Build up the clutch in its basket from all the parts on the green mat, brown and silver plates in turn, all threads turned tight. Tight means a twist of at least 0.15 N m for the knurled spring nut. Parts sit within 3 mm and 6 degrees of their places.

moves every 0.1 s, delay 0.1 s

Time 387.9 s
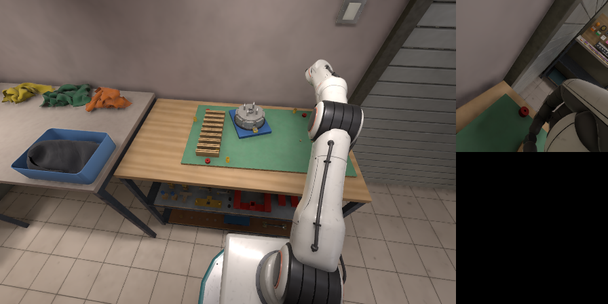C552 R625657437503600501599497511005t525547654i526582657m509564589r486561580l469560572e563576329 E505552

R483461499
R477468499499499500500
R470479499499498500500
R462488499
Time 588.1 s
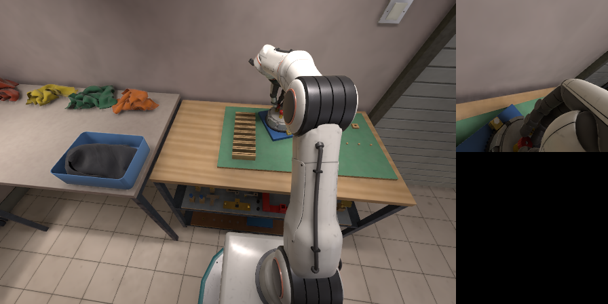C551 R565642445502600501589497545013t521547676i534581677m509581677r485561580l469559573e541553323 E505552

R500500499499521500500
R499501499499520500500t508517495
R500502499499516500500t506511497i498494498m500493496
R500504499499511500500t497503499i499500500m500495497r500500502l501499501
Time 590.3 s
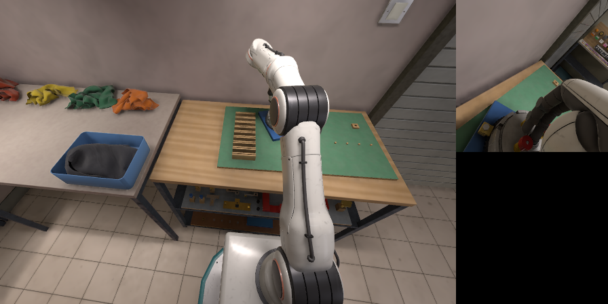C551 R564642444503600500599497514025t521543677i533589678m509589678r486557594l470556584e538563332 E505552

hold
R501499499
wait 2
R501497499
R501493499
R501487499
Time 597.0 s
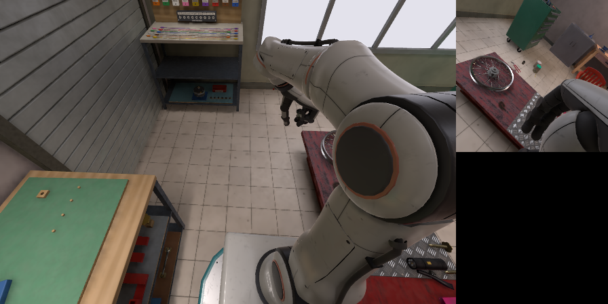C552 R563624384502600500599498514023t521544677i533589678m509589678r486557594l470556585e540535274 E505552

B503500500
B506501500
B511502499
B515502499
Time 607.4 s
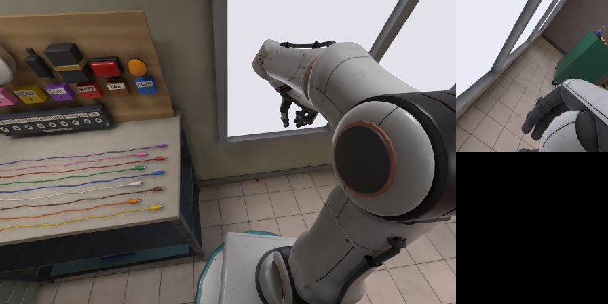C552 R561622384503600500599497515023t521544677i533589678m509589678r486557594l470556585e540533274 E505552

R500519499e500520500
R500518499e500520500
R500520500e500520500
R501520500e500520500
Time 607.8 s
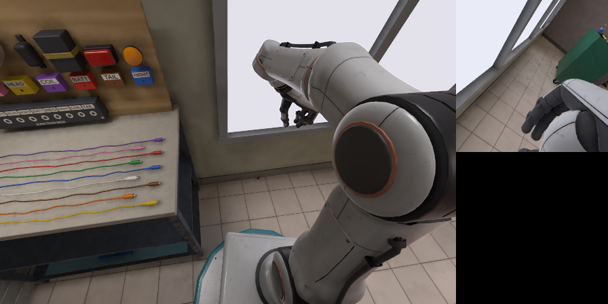C552 R566623384503600500599497515023t521544677i533589678m509589678r486557594l470556585e543534275 E505552

R501519499e500520500
R500518499e500520500
R500518499e500520500
R500520500e500520500
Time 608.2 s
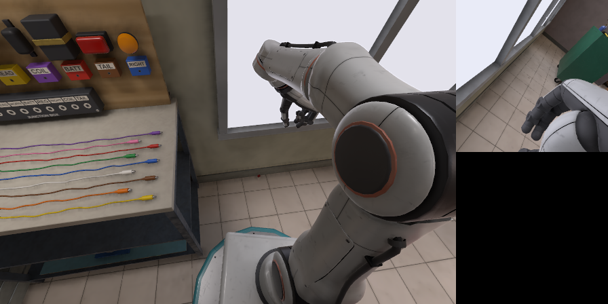C552 R558619386503600500599497516023t521544677i533589678m509589678r486557594l470556585e536528276 E505552

R501520499e500520500
R500519499e500520500
R500519499e500520500
R500519500e500520500
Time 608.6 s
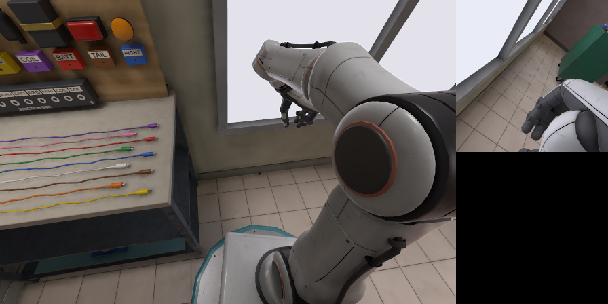C552 R560623382503600500599497515023t521544677i533589678m509589678r486557594l470556585e537532273 E505552

R501520500e500520500
R501520499e500520500
R500518499e500520500
R500518499e500520500
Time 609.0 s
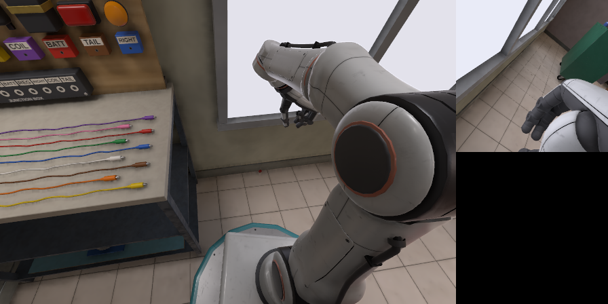C551 R563622385503600500599498515023t521544677i533589678m509589678r486557594l470556585e540533276 E505552

R500519500e500520500
R501520500e500521500
R500520499e500521500
R500519499e500520500
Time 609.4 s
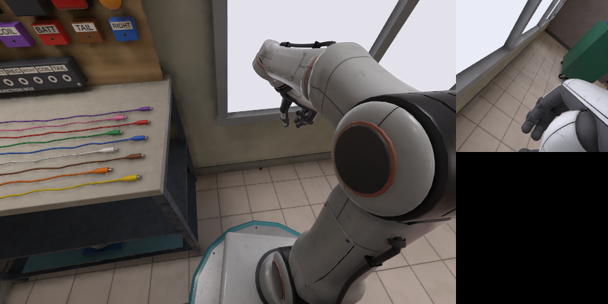C552 R563625382503600500599497515023t521544677i533589678m509589678r486557594l470556585e541535272 E505552

R500519499e500520500
R501520500e500520500
R501520500e500520500
R500518499e500520500
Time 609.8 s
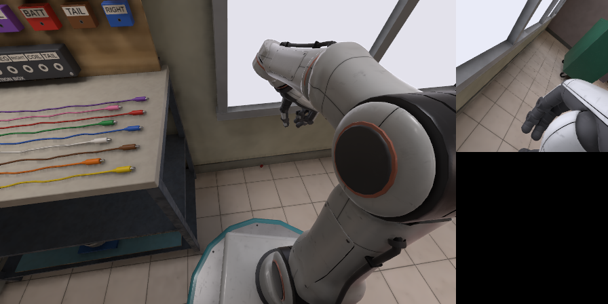C552 R564626382503600500599497516023t521544677i533589678m509589678r486557594l470556585e542536272 E505552

R500514499e500520499
R500511500e500517499
R500508500e500511499
R500505499e500506500
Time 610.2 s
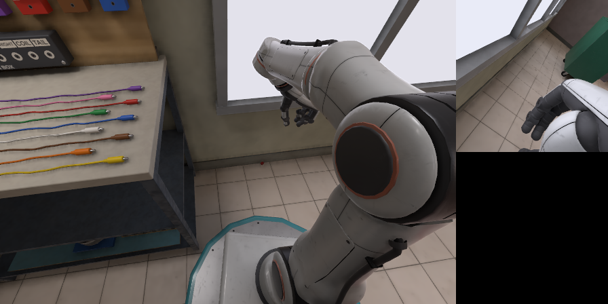C552 R562622380503600500599497515023t521544677i533589678m509589678r486557594l470556585e540534269 E505552

hold
hold
hold
B494501500
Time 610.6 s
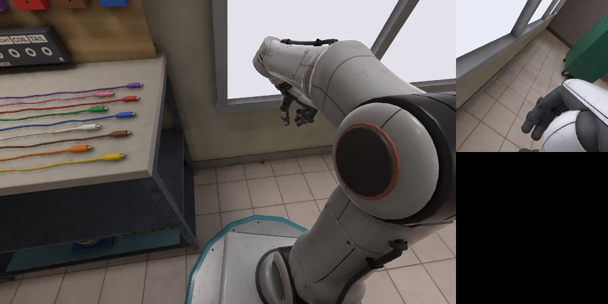C552 R565620381503600500599497516023t521544677i533589678m509589678r486557594l470556585e543532271 E505552

B482503500
B466505500
B456507500
B453507499
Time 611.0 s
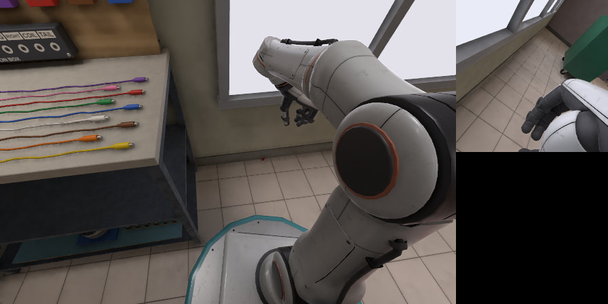C552 R560619378502600500599498515023t521544677i533589678m509589678r486557594l470556585e538530268 E505552

B460506499
B473504500
hold
hold
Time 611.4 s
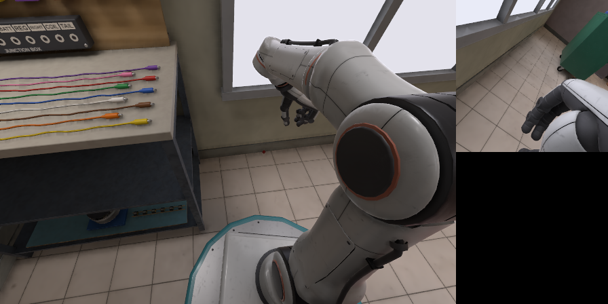C552 R567619383503600501599497515023t521544677i533589678m509589678r486557594l470556585e544531273 E505552

hold
hold
hold
hold
Rt500493501i500510503m499494496
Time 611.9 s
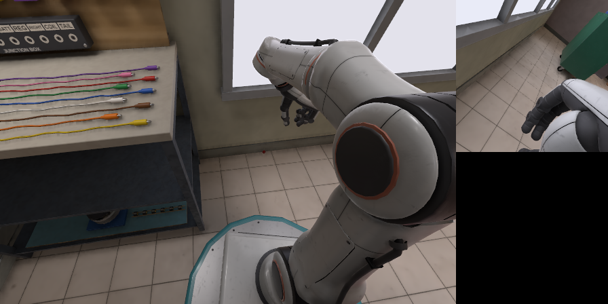C552 R561618385503600500599497516023t521544677i533589678m509589678r486557594l470556585e540530275 E505552

Rt499474503i497530504m498478477
Rt500456501i496545501m499475453
Rt500453497i492542496m500484448
Rt501467495i492528494m501496462
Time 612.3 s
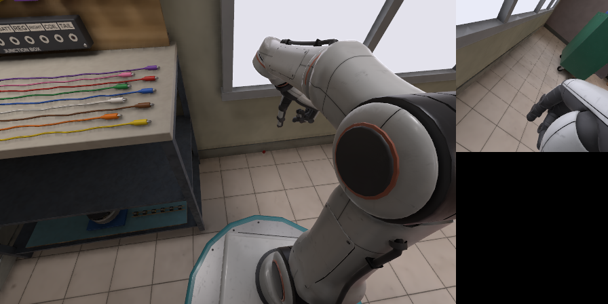C552 R561618385503600500599497516066t521509680i530629681m507563638r486557594l470556585e540530275 E505552

Ri493513496m501499482
Rt500494499m501498491
Rm501500493
hold
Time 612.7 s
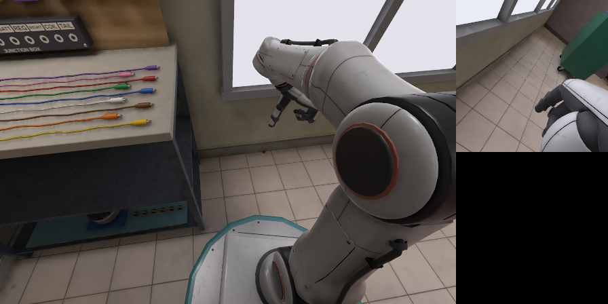C552 R561618385503600500599497516099t521484675i522648676m509561608r486557594l470556585e540530275 E505552

Rm500501497
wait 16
R500500500t500503501i500497501
R501505502t500511501i499487502
R502512505501499500500t500516501i499482502
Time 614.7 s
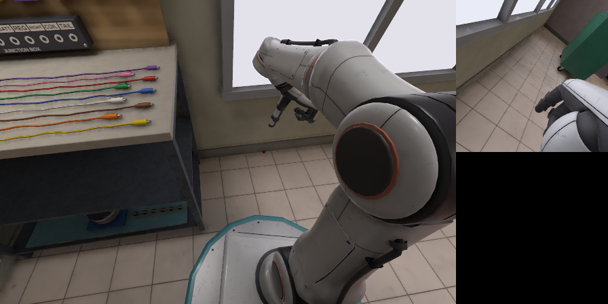C552 R561618385503600500599497516098t521485675i522648676m509562605r486557594l470556585e540530275 E505552

R503521510502498500500t500513501i500485501
R504530514502497501500t500511500i500488500
R505539518503497501500t500512500i500489500
R506544520504496501500t500511500i500489500
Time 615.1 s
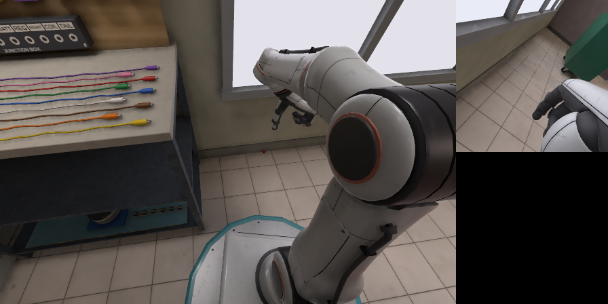C552 R563630390502600502598498519067t521505677i521625678m509562605r486557594l470556585e540531282 E505552

R506546521504496501500t500511500i500489497
R506546521504496501500t500510499i500488490
R505546522504496501500t500509495i501488482
R506546522505496501500t500509490i502489483
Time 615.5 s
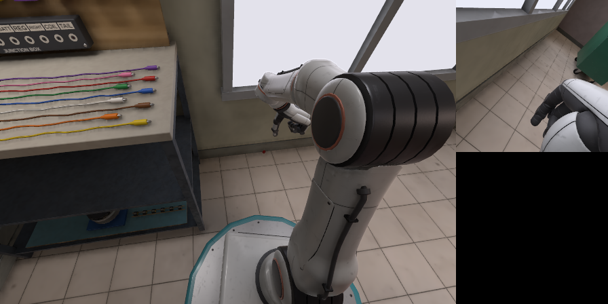C552 R564648399500600505597499524047t521517677i521610674m509562605r486557594l470556585e540534292 E505552

R506545522505496500500t501509483i502490490
R506546522505496500500t500504490i501497497
R506546522505496501500t501504490i501498499
R506546521504496501500t501504494i500498500
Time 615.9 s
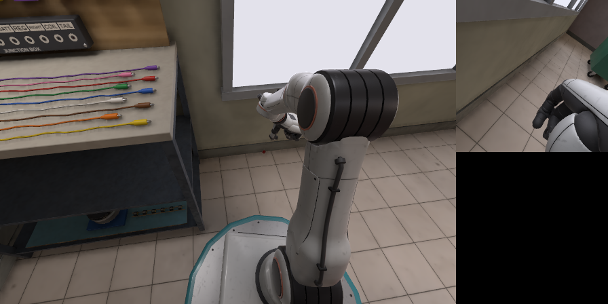C552 R567669409499599510595498530029t522529661i524597657m509562605r486557594l470556585e541542306 E505552

R506545522504496501500t501504495i500497500
R506545522505496501500t501503498
R506545522505497500500t500503499
R505546522505497500500t500504500
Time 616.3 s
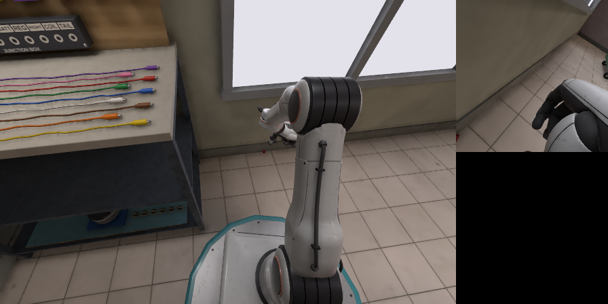C552 R569692420495599515593499536023t523534655i524595657m509562605r486557594l470556585e543556324 E505552

R504544522505497501500t500503500i500498499r500500499
R504542522505497501500t501504499i501496498m500500497r500501497l501500498
R502539521505498501500t501500500i500499500m500501500r500501500l501500500
R500537520505499501500t501501500i500502500m500500501r500500501
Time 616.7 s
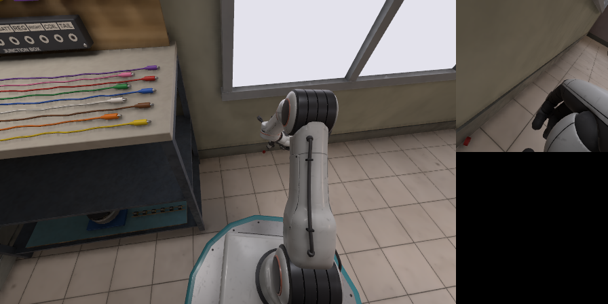C552 R571712430493598520591498541018t524538654i525593656m509562604r486557592l470556584e545572335 E505552

R498536520505500501500m500500502l500500501
R497535519505500501500i500501500
R497534519505500501500
R497534519505500501500
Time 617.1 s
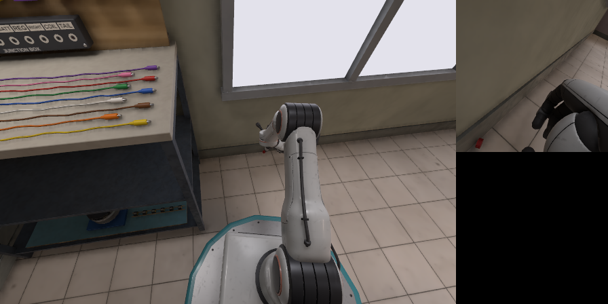C552 R570728440491596525591498540018t524539654i524595656m509562605r486557594l470556585e546587345 E505552

R497533519505500501500
R497533519505500501500
R497530517505500501500
R497525514504500501500
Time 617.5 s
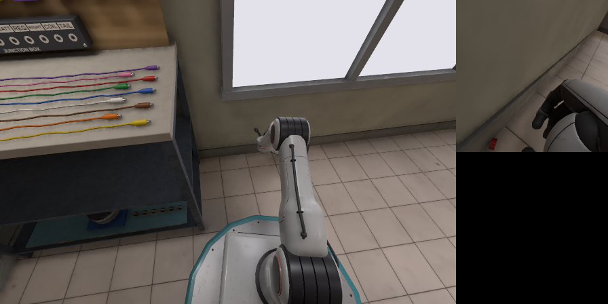C552 R569744448488595530591498541019t524539654i524595656m509562605r486557594l470556585e546604349 E505552

R498517511504500501500
R499510507
R500504504
hold
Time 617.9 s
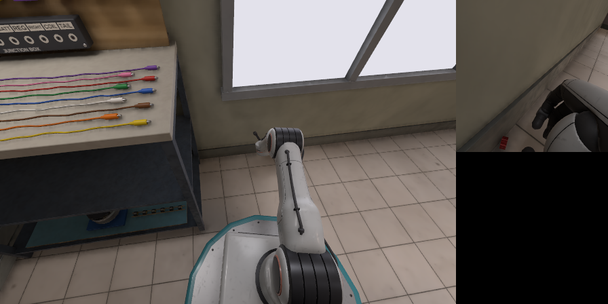C552 R568751452487593533591498540019t524539654i524595656m509562605r486557594l470556585e546611349 E505552

hold
hold
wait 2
R499499501
hold
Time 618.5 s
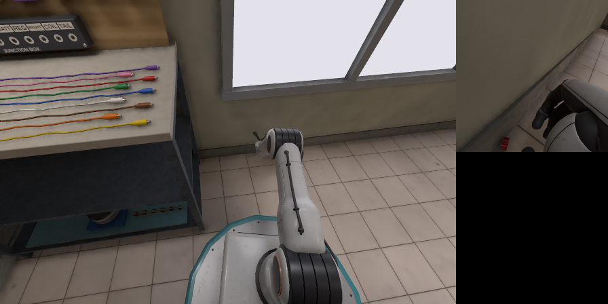C552 R568751453487593534591498540019t524539654i524595656m509562605r486557594l470556585e546611349 E505552

hold
R500499500
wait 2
R500501501
R500503502501501500500
